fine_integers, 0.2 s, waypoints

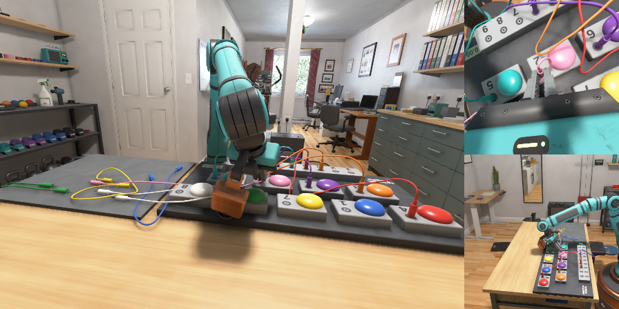R 581 378 69, -64 3 -77, 4 100 0, 11. Base. Camera 1115 511 289, -89 -35 -29, -38 92 3
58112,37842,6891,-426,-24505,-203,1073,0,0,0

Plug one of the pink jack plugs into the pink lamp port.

58058,37876,6236,-440,-24607,-181,25,-6,-16,0
